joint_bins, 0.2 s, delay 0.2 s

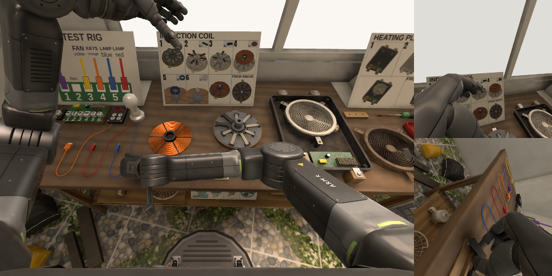R joints 57 -4 -91 92 21 -59 6, 361 228 21, 51 -1 -86, 2 100 0, 4, tips 15 33 124, 16 60 125, 6 44 74, -10 40 66, -21 39 59. L joints 68 28 -26 113 61 -86 71, 492 61 422, 9 -73 -68, -99 1 -14, 96, tips 15 12 123, 21 -106 124, 4 -106 125, -13 -107 122, -28 -104 102. Torso joints 303. Base. Head 0 52. Camera 83 2 585, 59 0 -81, 0 -100 0

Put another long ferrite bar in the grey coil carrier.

132 128 131 133 132 122 128 0 128 129 128 128 128 128 128 128 126 128 128 126 128 128 128 128 128 128 128 128 128 128 255 128 128 128 128 128 128 128 128 128 128 128 128 128 128 128 128 128 128 128 128 128
